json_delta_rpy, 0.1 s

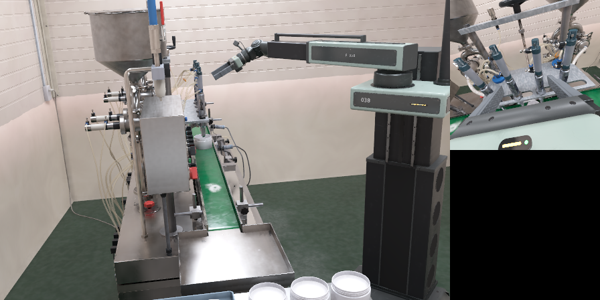R 39 -896 472, 62 -63 -47, -71 -71 0, 110. Camera 1861 621 824, -74 -60 -30, -62 79 -5

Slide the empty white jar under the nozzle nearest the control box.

{"arm": {"position": {"x": 0.4, "y": -0.1, "z": -10.8}}}
